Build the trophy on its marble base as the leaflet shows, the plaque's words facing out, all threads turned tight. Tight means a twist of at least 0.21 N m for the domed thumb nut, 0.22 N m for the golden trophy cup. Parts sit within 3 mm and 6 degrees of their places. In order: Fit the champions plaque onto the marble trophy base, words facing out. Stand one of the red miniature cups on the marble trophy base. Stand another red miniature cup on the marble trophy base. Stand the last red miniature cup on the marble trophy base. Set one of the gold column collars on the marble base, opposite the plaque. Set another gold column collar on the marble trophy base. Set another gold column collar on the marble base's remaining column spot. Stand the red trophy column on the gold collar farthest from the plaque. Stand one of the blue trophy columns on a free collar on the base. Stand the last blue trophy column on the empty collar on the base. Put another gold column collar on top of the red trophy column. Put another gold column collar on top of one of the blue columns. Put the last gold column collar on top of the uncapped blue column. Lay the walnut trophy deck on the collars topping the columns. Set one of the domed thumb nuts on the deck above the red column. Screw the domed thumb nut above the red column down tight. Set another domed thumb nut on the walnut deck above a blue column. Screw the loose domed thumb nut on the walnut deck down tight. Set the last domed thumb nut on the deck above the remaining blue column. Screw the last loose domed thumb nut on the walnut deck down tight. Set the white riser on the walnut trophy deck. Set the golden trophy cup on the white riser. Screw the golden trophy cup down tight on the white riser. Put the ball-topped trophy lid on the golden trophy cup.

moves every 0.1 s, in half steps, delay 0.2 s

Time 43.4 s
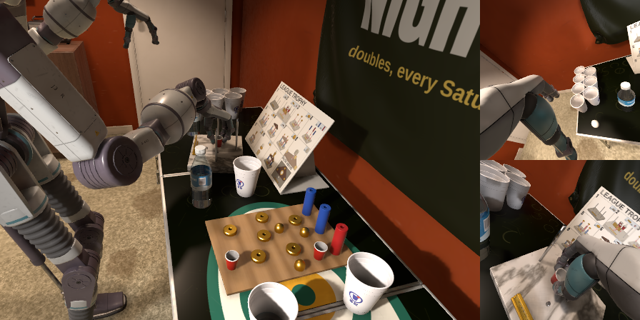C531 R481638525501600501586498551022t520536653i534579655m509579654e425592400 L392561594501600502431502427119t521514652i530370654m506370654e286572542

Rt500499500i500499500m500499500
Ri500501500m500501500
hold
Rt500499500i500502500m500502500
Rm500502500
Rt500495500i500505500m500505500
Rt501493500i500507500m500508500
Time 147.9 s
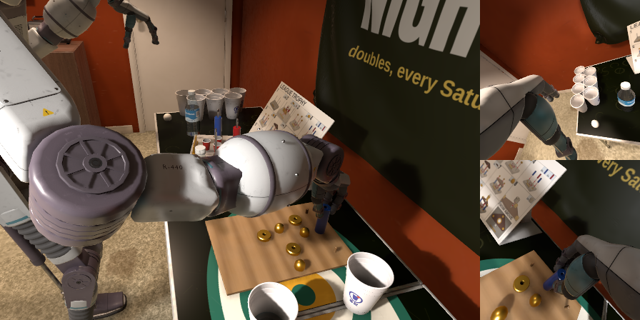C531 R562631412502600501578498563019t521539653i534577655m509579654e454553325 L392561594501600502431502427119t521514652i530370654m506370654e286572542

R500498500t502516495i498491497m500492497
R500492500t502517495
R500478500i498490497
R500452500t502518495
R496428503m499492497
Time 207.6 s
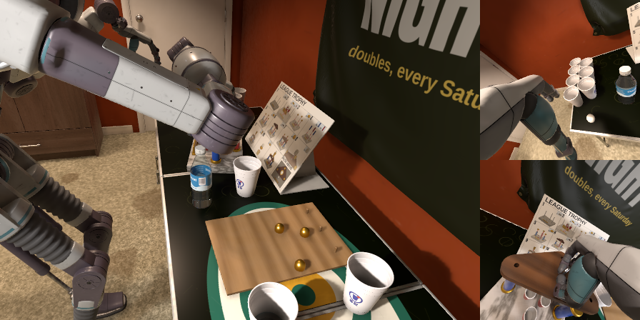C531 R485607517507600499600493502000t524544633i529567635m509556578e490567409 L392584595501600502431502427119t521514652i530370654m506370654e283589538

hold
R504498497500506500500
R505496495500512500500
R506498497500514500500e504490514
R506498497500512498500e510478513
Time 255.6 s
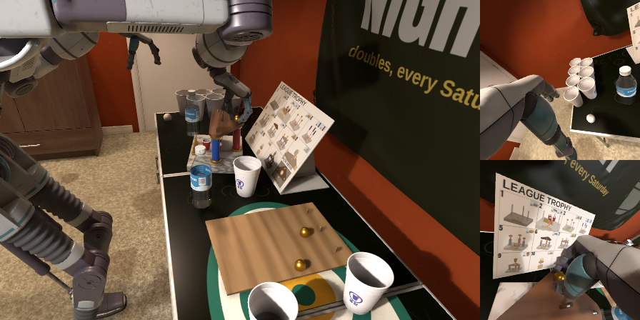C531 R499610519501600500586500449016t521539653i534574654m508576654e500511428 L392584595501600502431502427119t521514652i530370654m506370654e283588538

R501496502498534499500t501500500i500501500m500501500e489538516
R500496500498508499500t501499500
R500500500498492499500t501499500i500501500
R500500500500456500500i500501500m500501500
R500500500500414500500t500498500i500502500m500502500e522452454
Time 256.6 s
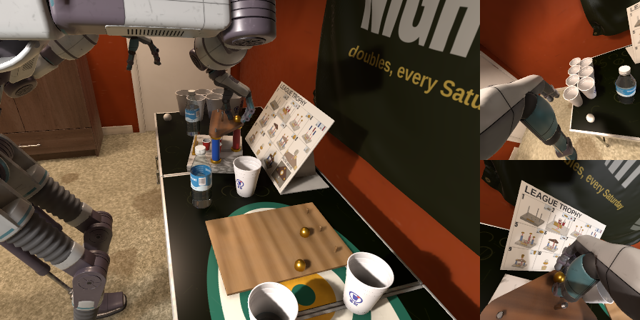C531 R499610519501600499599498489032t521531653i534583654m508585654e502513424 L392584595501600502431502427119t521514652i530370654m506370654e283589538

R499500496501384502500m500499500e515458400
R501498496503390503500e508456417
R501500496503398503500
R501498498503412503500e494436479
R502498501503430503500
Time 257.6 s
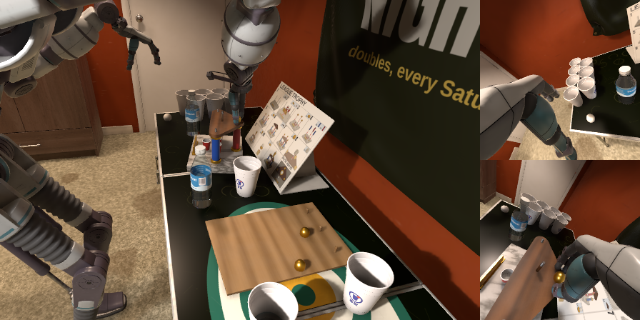C531 R499610518501600502508498600033t521531653i534584654m509585654e502480407 L392584595501600502431502427119t521514652i530370654m506370654e283589538

hold
hold
hold
hold
R499500502500496500500t500503500i500498500m500497500e504506495
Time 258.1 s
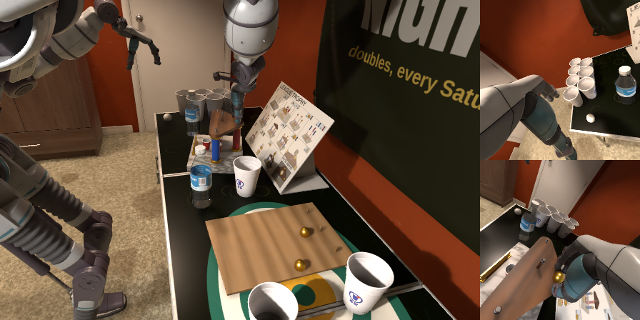C531 R500609518500600501497499600033t521531653i534584654m509585654e494467421 L392584594501600502431502427119t521514652i530370654m506370654e283589538

R499500502500494500500t500506500i500495500m500494500e503506497
R501500498500498500500t500509500i500492500m500491500e504506495
R500496500500510500500t500509500i500491500m500495500e510510482
R498502501500534500500t500504500i500496500m500495500e534546437
R498502501500558500500t501502499i499500500m500498499e550588404
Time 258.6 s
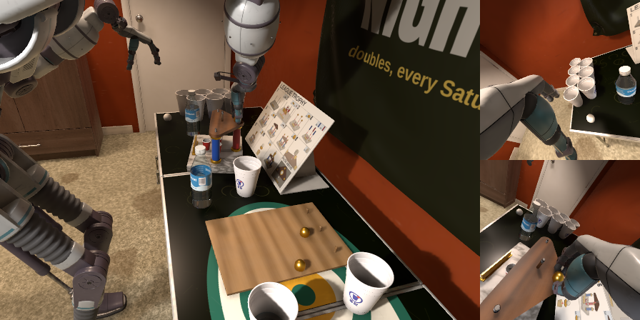C531 R500609518500600501496499600020t521537653i534579654m509578655e495468421 L392584595501600502431502427119t521514652i530370654m506370654e283589539

R497504497499570502500t502511497i499499499m500496498e549606400
R500500500502578501500t503516495i498494498m499493497
R499500502501586498500t502516495i499492497m499492496e521590473
R499498502501596498500t502517495i499491497m499491497e507566519
R499498504499606498500e497550558
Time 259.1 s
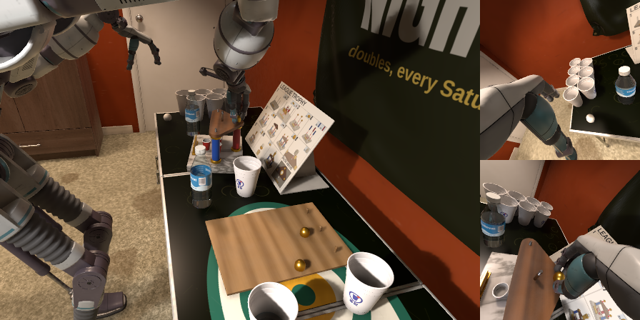C531 R499610518499600501550499586017t521539653i534577654m509576654e504487403 L392584594501600502431502427119t521514652i530370654m506370654e283589538

R499498504499612498500e490544583
R501498504499616498500t501517495i498493498e483544597
R501498504498616499500e478548600
R501500502496616499500e474554594
R501500502496614499500
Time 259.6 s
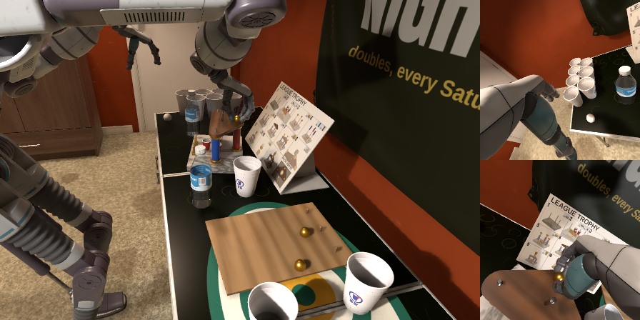C531 R499610518501600502600499507016t521538653i534575654m508575654e504502416 L392584594501600502431502427119t521514652i530370654m506370654e283589538

R501498502496606499500
R501500502498596501500t502514496i499495498m500494497
R499500502498566501500t501505499i500498500m500498499e482556532
R499498502498532501500t501500500i500501500m500499500e490540514
R500498500498506499500t501499500m500501500
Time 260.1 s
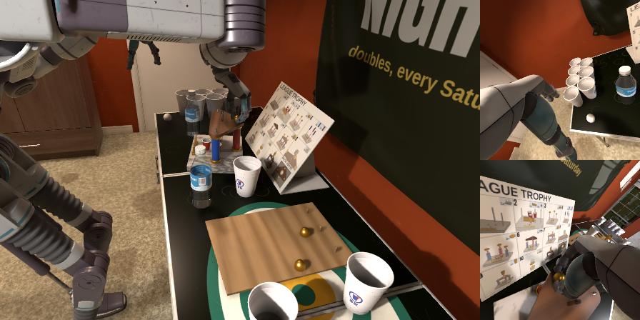C531 R500610519501600500565499424017t519538653i533575654m508576654e498519434 L392584595501600502431502427119t521514652i530370654m506370654e283589538

R500500500500490500500t501499500i500501500
R500500500500452500500t501499500i500501500
R498500499500412500500t501498500i500503500m500502500e523450457
R499500498500390500500t501494500i500507500m500507500
R497500497500386500500m501508500e529434423
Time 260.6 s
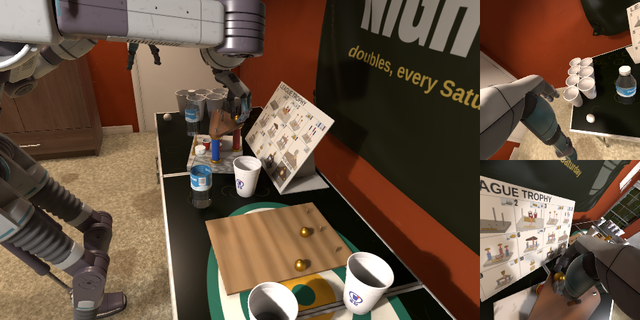C531 R500610519502600499576498435021t520536653i534577654m508578655e497522433 L392584595501600502431502427119t521514652i530370654m506370654e283589538

R497500497500384500500t501497500
R499498498499384502500m501502500e525444403
R499500496501386502500m500499500e520450398
R501498496501386502500i500501501e514454404
R501498496503392503500m500499500e508456419
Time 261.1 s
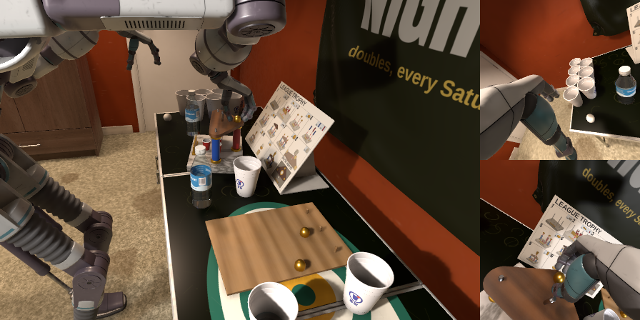C531 R499610519502600499595498532033t521531653i534584654m509586655e504506414 L392584595501600502431502427119t521514652i530370654m506370654e283589538

R501500496503398503500
R502498499503412503500e493432481
R502500501501432502500
R501498502501446504500
R501502502501450504500
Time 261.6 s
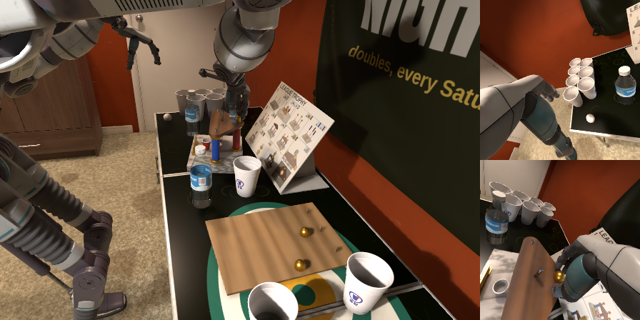C531 R499610518502600501533499594033t521531653i534585655m509585655e506492399 L392584594501600502431502427119t521514652i530370654m506370654e283589538

R505498504501454502500
R506498502499472502500
R504496501
hold
R501500496500500500500
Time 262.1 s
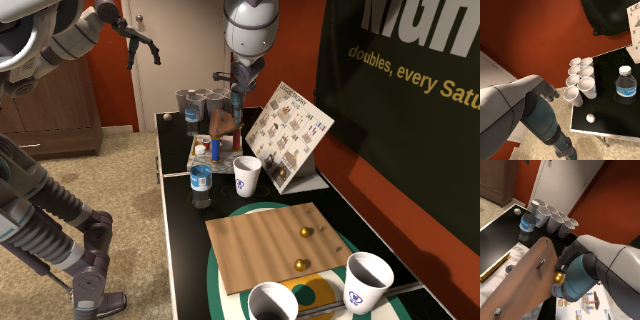C531 R500610518500600501497499600033t521531653i534585655m509585655e496468420 L392584595501600502431502427119t521514652i530370654m506370654e283589538

hold
hold
R498500506500496500500t500502500i500496500m500498500e502506501
R501500504500494500500t500506500i500493500m500495500
R502502501500498500500t500509500m500491500
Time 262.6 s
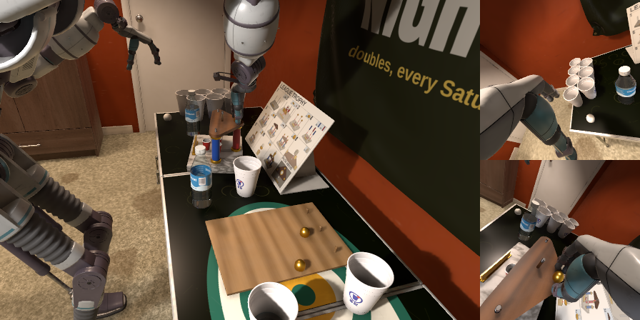C531 R500609518500600501497499600033t521531653i534585655m509585655e495467421 L392584594501600502431502427119t521514652i530370654m506370654e283589538

R502498501500510500500t500510500i500493499m500495500
R498502501500536500500t500499500i500494500m500495500
R498502501500560500500t500503499i500497499m500499499e549584406
R500502500500572500500t502511496i499496498m500496498
R502498501502582499500t502518495i499493497m500493497e534600437
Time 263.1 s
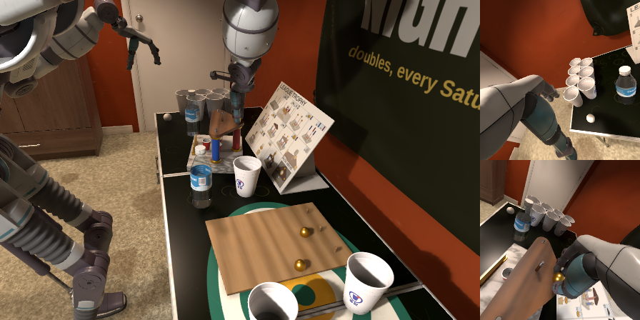C531 R499610519500600501511499599020t520535654i534576655m509577655e498471416 L392584595501600502431502428119t521514652i530370654m506370654e283589538

R499498502502588499500t502519494i498492497
R501498504501596498500t502517495e506562521
R501498504500606500500m499493497e496548561
R501498504499614498500t502517495
R501498504499616498500t502518495e483548597
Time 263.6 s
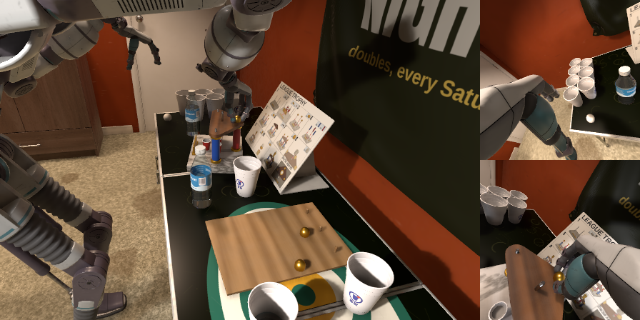C531 R499610518500600501578499562018t521537653i533576654m509576654e505494405 L392583594501600502431502427119t521514652i530370654m506370654e283589538

R501498504499616498500e476546601
R501498504496616499500e471552596
R500498506496614499500
R500498506498606499500e475602555
R501498504498594499500t503513496i499494498m500495498e478608537
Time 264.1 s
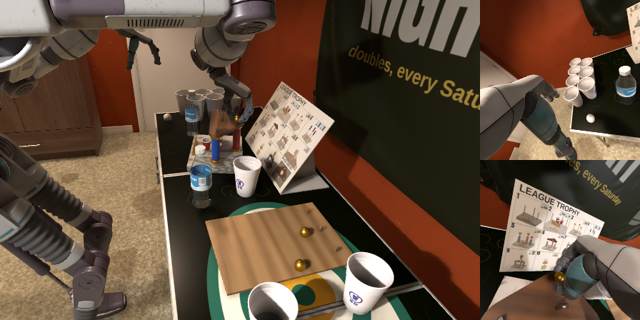C531 R500610519501600501593500464018t520537653i533576654m509576654e501507426 L392584595501600502431502427119t521514652i530370654m506370654e283589538

R501498502498562499500t502504499i500498499m500497499e482576524
R501498502498528499500t501499500i500501500m500499500e490542514
R501498502498506499500t500499500m500500499e496524501
R499500502500488500500t501499500i500501500m500500499e500522492
R499498502500448500500t501499500
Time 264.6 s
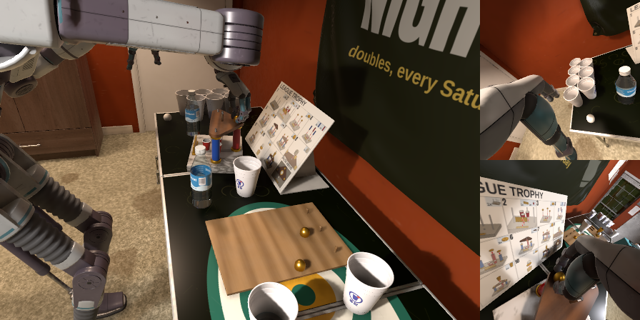C531 R500610519501600499559499419020t519537653i534577654m508578654e496527434 L392584595501600502431502427119t521514652i530370654m506370654e283589538

R500500500500408500500t501496500i500503500m500501500e526478441
R498498499501388498500t501495500i500506500m500505500
R499500498502386499500m501507500e533450410
R499500498502386501500i500504500
R499500498501384502500m500502500e527446395
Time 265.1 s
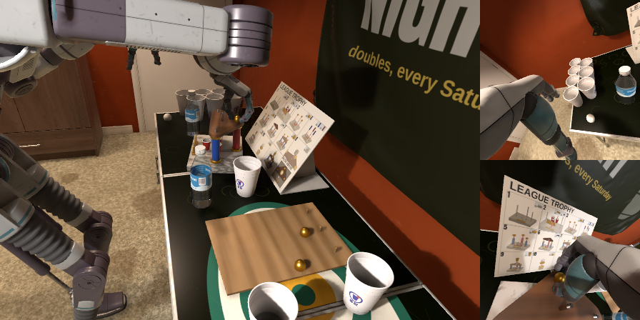C531 R500610519502600499596498473029t520532653i534582654m508582654e501524424 L392584595501600502431502427119t521514652i530370654m506370654e283589538

R499500496501384502500t501500500e521448394
R501498496502386501500e515450400
R501498496503392503500e508450417
R501500496503398505500
R504496499503420503500e499440477
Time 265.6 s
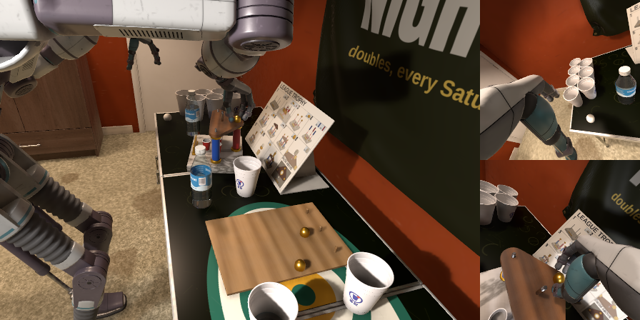C531 R499610519502600499572499569033t521531653i534584654m509585654e507510400 L392584594501600502431502427119t521514652i530370654m506370654e283589538

R504498501503450503500
R502500501501470502500
R502500501501478502500
R502500501501478502500
R502500501499476502500
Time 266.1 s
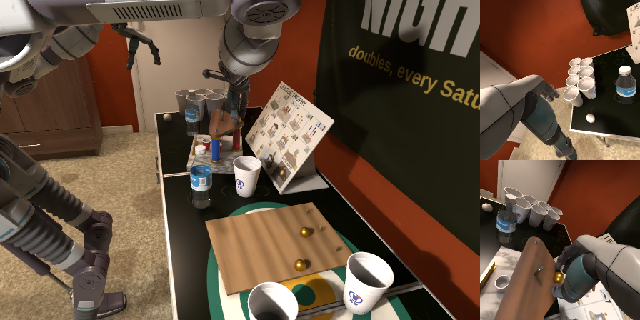C531 R499610518501600501526499597033t521531653i534584654m509585654e507497395 L392584595501600502431502427119t521514652i530370654m506370654e283589538

R498500499499476502500e480422559
R499500504500476500500e467398582
R502500507502476499500e445382621 Le499496498
R502498501500480500500
R500500494
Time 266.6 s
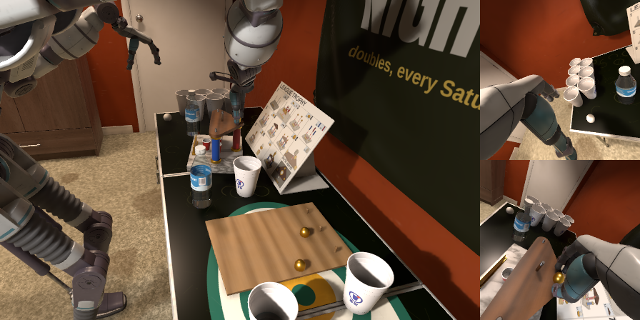C531 R500610519501600502504498600033t521531653i534584654m509585654e503481406 L392583595501600502431502427119t521514652i530370654m506370654e283588538

hold
hold
hold
hold
R498500501500496500500e496496507
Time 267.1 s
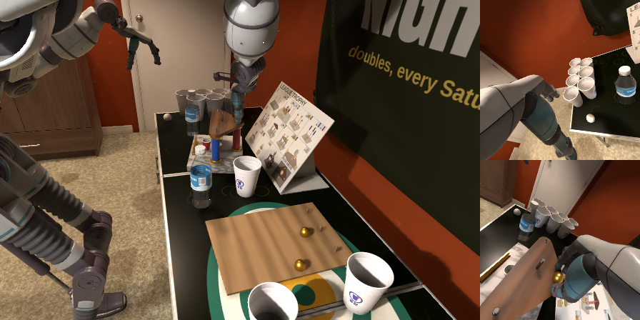C531 R500610518500600502497498600033t521531653i534584654m509585654e495468421 L392584594501600502431502427119t521514652i530370654m506370654e283588538

R500500500498494499500t500504500i500496500m500496500e496496507
R501502498498498499500t500508500i500493500m500493500
R502498501500508500500t500510500i500490500m500490500
R498502499500534500500t500501500i500501500m501500500
R498502501500558500500t501504498i500501499m500501499e551586400
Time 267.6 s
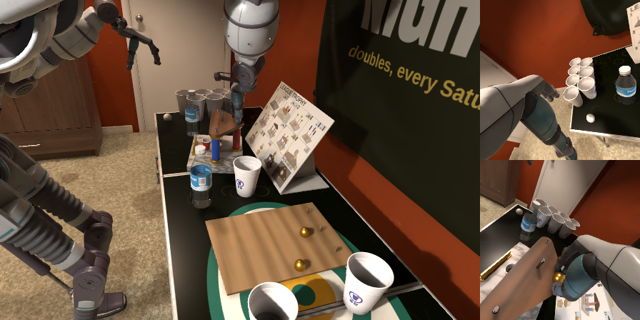C531 R500610518500600501496499600024t521535653i534580654m509580654e495468421 L392584595501600502431502427119t521514652i530370654m506370654e283589539

R498502499500570500500t502511496i499499498m500500498
R501498502502578501500t502515495i499494498m499495497e534606435
R499500502502588501500i499495499m500495498e520590475
R500498506501596498500t502513497i499495499e507566519
R500498506499606498500m500497500e497552558
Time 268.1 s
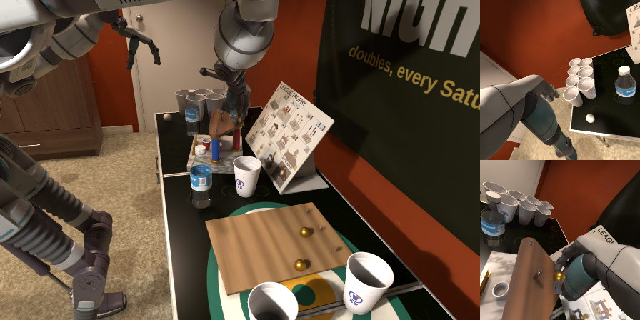C531 R499610518499600501550500587018t521539652i533577653m508578652e504487403 L392584594501600502431502427119t521514652i530370654m506370654e283588538

R500498506499612498500t503514497i499495499m500497500e489546584
R502500507499616498500m500496499e483546597
R502500507499616498500t504515496i499494499
R502500507497616497500t505516496m500496499e473556596
R503500505496614499500
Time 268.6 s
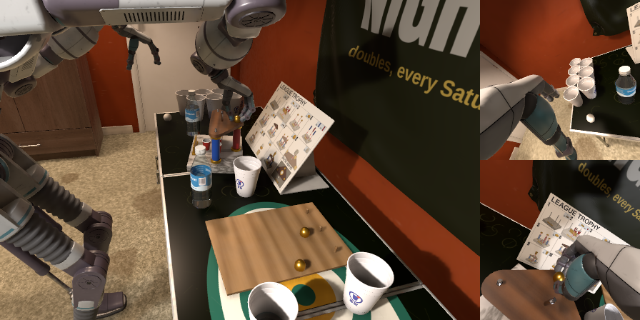C531 R499610519500600501600500507017t519538652i533576653m509576653e504502416 L392584594501600502431502427119t521514652i530370654m506370654e283588538

R503500505496606499500
R503500505498596499500t504512497i500496499
R503500503498566499500t501504499i500498499m500498499e481558534
R503500503498532499500t500499500i499500500m500499500
R501500502498508499500t500498500i499501500m500500499e497520503
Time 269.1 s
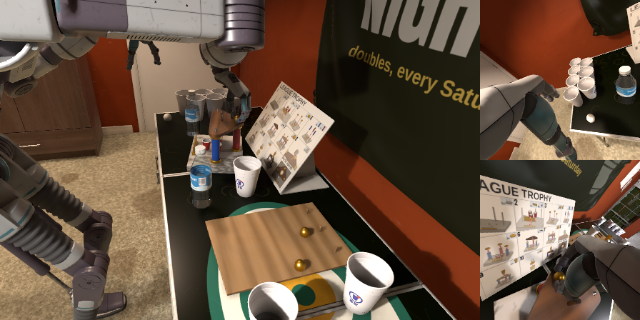C531 R499610519501600500565499424017t519540652i533576654m509578654e497518434 L392584595501600502431502427119t521514652i530370654m506370654e283588538

R499502502500492500500e501504496
R499502502500452500500t501499500i500501500m500501500e511476478
R500500500500412500500t500497500i500503500m500503500
R499500498500390500500t500496500i500504500m500504500e530436436
R499500498500384500500
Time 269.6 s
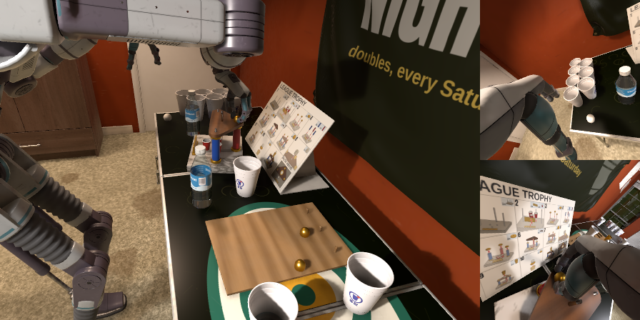C531 R500610519501600499576498434021t519537652i533578654m508580654e497521434 L392584595501600502431502427119t521514652i530370654m506370654e283588538

R499498498500384500500t501498500i500503500e529438411
R499498496502384501500t502498500i501503500e523444402
R499498496501384502500t502499501m501501501e520450398
R499500496501386502500t501499501e515456402
R499502496501392502500t501499501e510460419
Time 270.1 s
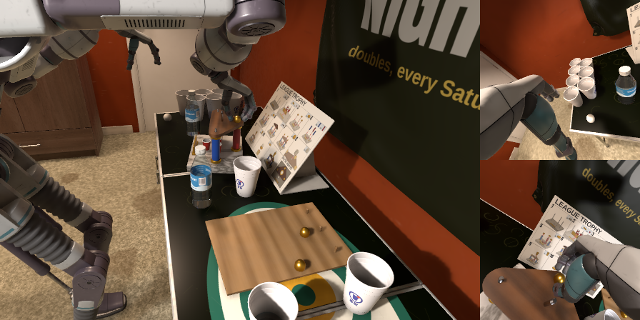C531 R500610519502600499595498532030t520533652i533583654m508584653e504506415 L392584595501600502431502427119t521514652i530370654m506370654e283589538

R503498497503398503500i500501500e501446448
R502502499503412505500
R504498499503432503500t500499500e486428519
R502500501501444502500
R501500502501448502500
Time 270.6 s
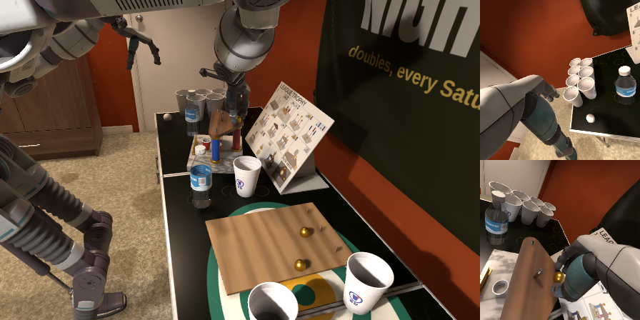C531 R499610518501600500533499594032t521531653i534585654m509585654e505491400 L392584594501600502431502427119t521514652i530370654m506370654e283589538

R505498504501454502500
R506498502499472502500
hold
hold
R503500497500502500500
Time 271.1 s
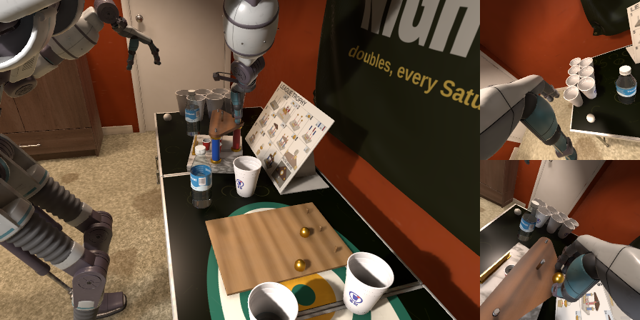C531 R499610519500600501496499600033t522531653i534585654m509585654e495468421 L392584595501600502431502427119t521514652i530370654m506370654e283588538

hold
hold
R499500504500496500500t500502500i500499500m500498500e503506497
R501500502500494500500t500506500i500496500m500494500
R502500499500498500500t500509500i500492500m500491500
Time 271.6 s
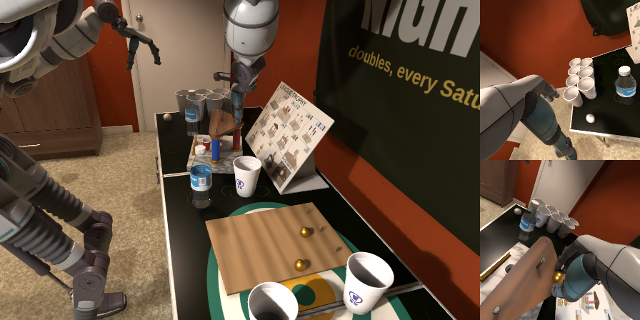C531 R500610518500600501497499600033t522531653i534585654m509585654e495467422 L392584595501600502431502427119t521514652i530370654m506370654e283589538

R502498501500510500500t500507500i500490500m500495500
R498502501500534500500t500499500i500496500m500495500
R497502503500558500500t500502499i500501500m500499500e548582408
R498502499500574500500t502511497i500500499m499497498e548600404
R500498500502582499500t503518496i499496499m499495498e535600433
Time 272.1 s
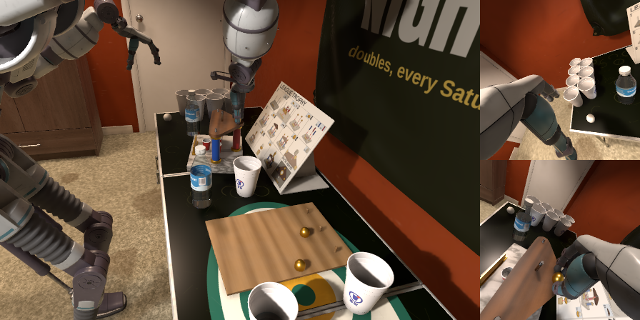C531 R500610519500600501511499599021t520534654i534577654m509576655e497471417 L392584595501600502431502428119t521514652i530370654m506370654e283589539

R499498504502588499500t504520495i499493498m499492497
R498500506501594498500t504519495e508568521
R498498508501598498500i499493498e498548556
R500500508501600498500t505519495e490536576
R500500508498600499500e484536587
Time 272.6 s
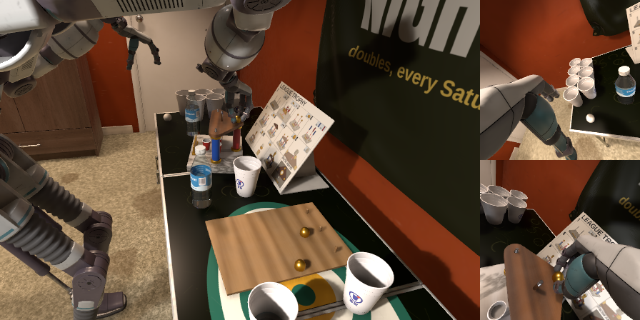C531 R500610518500600501578499563017t519537653i534576654m508573653e505493405 L392584594501600502431502427119t521514652i530370654m506370654e283588538

R500500508498600499500t507519495e481540590
R500500508499598498500e478546587
R502500509499596498500e476548579
R503500509498592499500e476562566
R503500509498590499500e480596546
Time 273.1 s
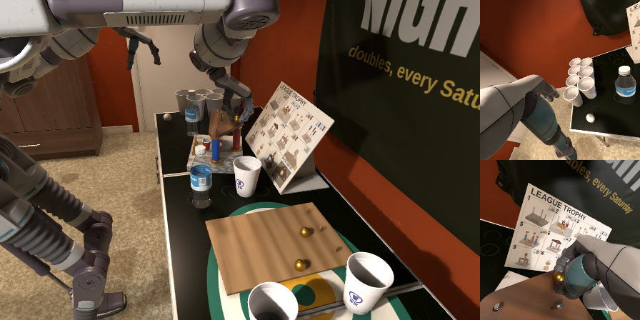C531 R499610518501600501598499479016t519538653i534575654m508574654e502504423 L392583594501600502431502427119t521514652i530370654m506370654e283589538

R503500509498588499500t507517495e478602539
R505502506498568499500t503508498i499497499m500496498e481576530
R503502505498536499500t499499500i500499500m500499499e487544517
R503500505t499498500i500501500e494528505
R503502505500498500500t500498500m500499499e499522498
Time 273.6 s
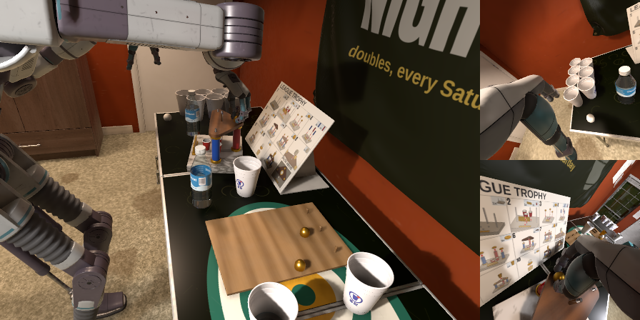C531 R499610519501600499561499421017t519539653i534576654m508576654e497524434 L392584594501600502431502427119t521514652i530370654m506370654e283588538

R501502502500466500500t500498500i500501500m500499500e507510477
R501500502501422498500t501498500i500502500m500500499
R499500502501394498500t501495500i500506500m500504500
R498500499500384500500t502494500i500507500m501507499
R499500498501384502500t502496500m501508500
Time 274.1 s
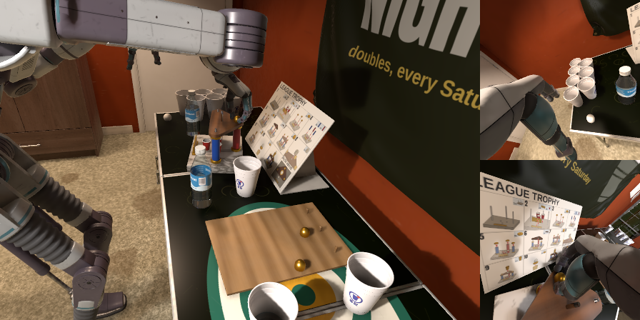C531 R500610519502600499584498446022t518535653i534578654m508579654e498527430 L392584595501600502431502427119t521514652i530370654m506370654e283588538

R499500496501384502500t502498500m501504500e530454394
R499500496502384501500e524452392
R499498496504384501500t501500500m500499500e517452394
R501498496503390503500
R501500496501394502500e505446435
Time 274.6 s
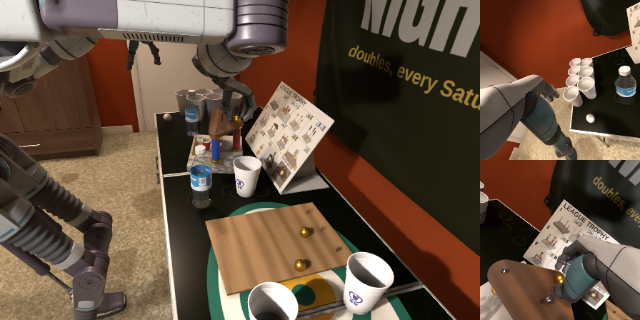C531 R499610519502600499589498546033t522531653i534584654m509586654e506514407 L392584595501600502431502427119t521514652i530370654m506370654e283588538

R502500499503410503500
R504498501503440503500
R504500501503464503500e496454505
R502500501501474502500
R502500501499474502500
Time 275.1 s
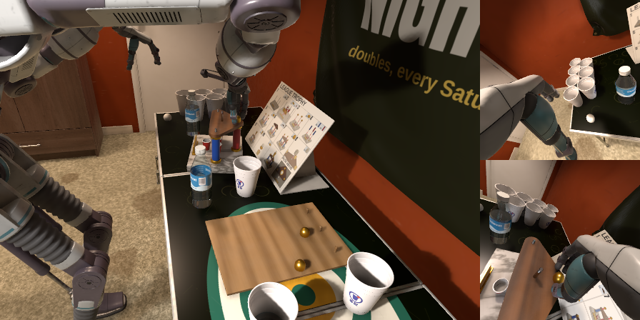C531 R499610519501600501532499595033t522531653i534584654m509585654e507500394 L392584595501600502431502427119t521514652i530370654m506370654e283588538

R500500500499474502500
R500500500499474502500t499500500
R499500502499476502500e470412579
R504500507502476499500e447386620 Le500502500
R504498501500480500500
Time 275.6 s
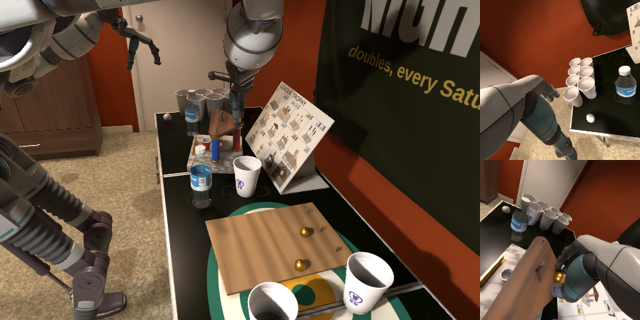C531 R499610518500600501508499600033t522531653i534584654m509585654e504486402 L392584594501600502431502427119t521514652i530370654m506370654e283588538

hold
hold
hold
hold
hold
